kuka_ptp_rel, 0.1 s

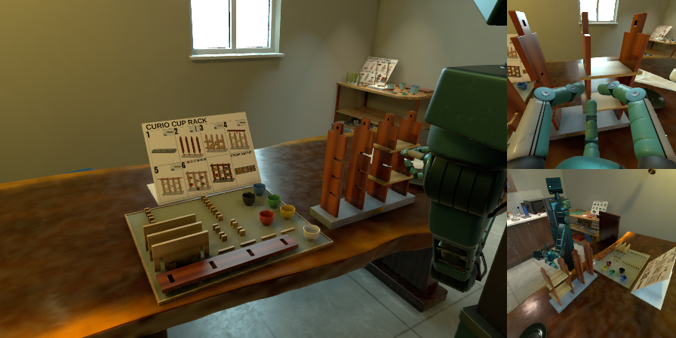R joints 58 27 100 104 -88 66, 528 -274 227, 99 7 -13, 0 -87 -50, 24, tips 0 -21 152, 18 10 151, -17 10 151. Torso joints 528. Base. Camera -318 462 605, 89 -24 -39, -25 -97 2

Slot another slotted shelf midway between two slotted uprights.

PTP_REL {A1 -0.32, A2 -2.11, A3 5.53, A4 -0.90, A5 -0.28, A6 5.04}
GRIP(13.3)
SET_thumb({thumb_x 0.0, thumb_y -13.2, thumb_z 6.2})
SET_index({index_x 16.2, index_y 9.1, index_z 8.2})
SET_middle({middle_x -16.3, middle_y 9.2, middle_z 8.2})
